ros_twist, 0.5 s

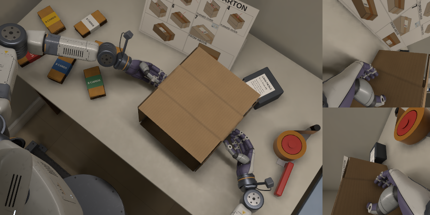R 665 -231 108, 1 99 17, 89 7 -45, 55, tips 15 12 124, 21 82 126, 4 82 125, -12 83 122, -27 85 110. L 622 99 103, 16 -99 1, -60 -10 80, 55, tips 16 -12 125, 21 -82 126, 4 -82 125, -12 -83 121, -28 -85 110. Base. Camera 273 -303 1317, 22 25 -94, 76 -65 0

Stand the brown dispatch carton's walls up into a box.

right_twist: {linear: {x: -0.003, y: 0.023, z: 0.003}, angular: {x: 0.02, y: 0.01, z: -0.01}}
right_gripper: {position: 0.055}
right_thumb: {thumb_x: -0.002, thumb_y: -0.001, thumb_z: 0.001}
right_index: {index_x: 0.000, index_y: 0.000, index_z: 0.000}
right_middle: {middle_x: 0.000, middle_y: 0.000, middle_z: 0.000}
right_ring: {ring_x: 0.000, ring_y: 0.000, ring_z: 0.000}
right_little: {little_x: 0.000, little_y: 0.000, little_z: 0.000}
left_twist: {linear: {x: 0.004, y: -0.023, z: 0.006}, angular: {x: 0.00, y: 0.01, z: 0.00}}
left_gripper: {position: 0.055}
left_thumb: {thumb_x: 0.000, thumb_y: 0.000, thumb_z: 0.000}
left_index: {index_x: 0.000, index_y: 0.000, index_z: 0.000}
left_middle: {middle_x: 0.000, middle_y: 0.000, middle_z: 0.000}
left_ring: {ring_x: 0.000, ring_y: 0.000, ring_z: 0.000}
left_little: {little_x: 0.000, little_y: 0.000, little_z: 0.000}
cmd_vel: {linear: {x: 0.000, y: 0.000}, angular: {z: 0.000}}
